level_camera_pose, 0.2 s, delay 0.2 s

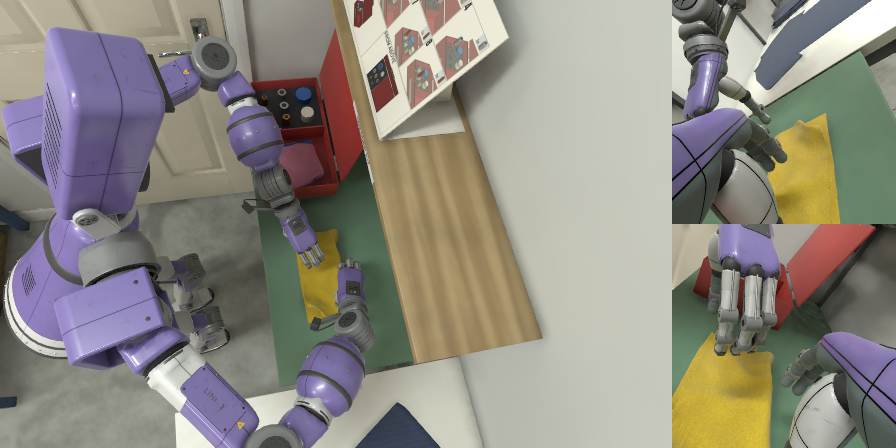R 122 1031 228, -3 99 17, 11 -16 98, 75, tips 15 1 125, 21 92 126, 4 92 126, -12 92 121. L 20 1033 316, 17 98 -6, -52 14 84, 75, tips 15 -2 124, 21 -92 125, 4 -92 125, -12 -92 122. Base. Camera 1113, 10 93 36, 99 -11 0
R530758307497599517511484598075t500500500i500500500m500500500r500500500 L505758329517598494448514584075t500500500i500500500m500500500r500500500 B500500500

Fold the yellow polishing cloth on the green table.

R530763316498600508494492600075 L509763324516599498467507594075
